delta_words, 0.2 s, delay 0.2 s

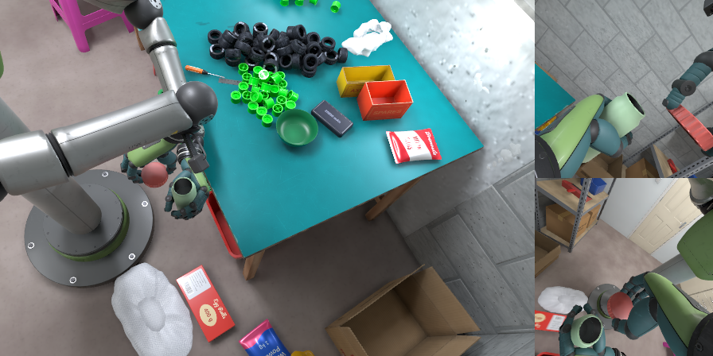R -162 727 333, 0 100 0, -96 0 -28, 45, tips 15 18 124, 22 78 125, 5 78 126, -12 71 122, -28 73 109. L -129 824 284, -53 3 -85, -84 5 53, 4, tips 16 -33 121, 21 -58 122, 5 -47 122, -12 -52 120, -27 -66 108. Camera 953, 9 91 41, 99 -10 0

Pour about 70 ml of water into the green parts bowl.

R right 0 close 15t506539487i499475494m500484496r500500500l500500500 L right 56 up 6 away 59 tipaway 4 ccw 13 tipright 3 close 4t504475491i500509497m499500500r501500500l500501501
